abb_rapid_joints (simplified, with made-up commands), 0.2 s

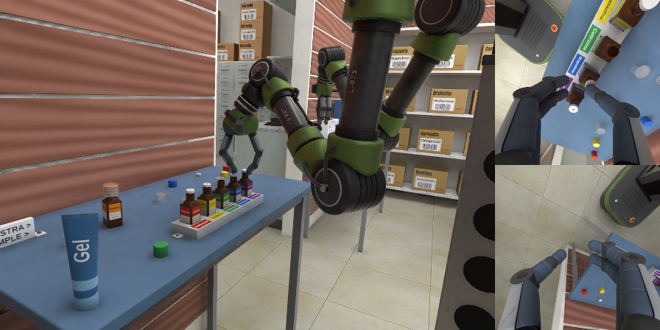R joints 17 20 124 -17 -110 -163, 499 -376 998, -5 5 -100, -70 71 7, 33, tips 0 -25 146, 12 24 146, -12 24 146. L joints -18 -3 133 -30 -105 -140, 416 158 900, -4 -4 -100, 81 59 -6, 24, tips 0 21 146, 12 -21 147, -12 -20 147. Torso joints 567. Base. Camera -155 765 1091, 66 -72 -22, -73 -68 4
T_ROB_R: MoveAbsJ [16.9,20.4,123.6,-17.0,-110.5,-162.6], v10, fine, tool0;
T_ROB_R: g_MoveTo 32.8;
T_ROB_R: Set_thumb [0.0,-25.5,145.7];
T_ROB_R: Set_index [11.5,24.4,146.4];
T_ROB_R: Set_middle [-11.5,24.4,146.4];
T_ROB_L: MoveAbsJ [-18.2,-2.9,133.4,-29.9,-104.6,-140.1], v10, fine, tool0;
T_ROB_L: g_MoveTo 23.8;
T_ROB_L: Set_thumb [0.0,20.5,146.3];
T_ROB_L: Set_index [11.5,-20.6,146.6];
T_ROB_L: Set_middle [-11.5,-20.2,146.5];
Set_torso [567.5];
Set_base [0.0,0.0,0.0];

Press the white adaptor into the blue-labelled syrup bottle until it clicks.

T_ROB_R: MoveAbsJ [16.9,20.5,123.7,-17.1,-110.7,-162.6], v20, fine, tool0;
T_ROB_R: g_MoveTo 33.0;
T_ROB_R: Set_thumb [0.0,-25.8,145.8];
T_ROB_R: Set_index [11.5,24.7,146.5];
T_ROB_R: Set_middle [-11.5,24.7,146.5];
T_ROB_L: MoveAbsJ [-17.4,-0.3,133.0,-28.7,-106.2,-142.7], v60, fine, tool0;
T_ROB_L: g_MoveTo 39.6;
T_ROB_L: Set_thumb [0.0,35.7,150.0];
T_ROB_L: Set_index [11.5,-20.5,146.2];
T_ROB_L: Set_middle [-11.5,-21.0,146.9];
Set_base [0.0,0.1,0.0];
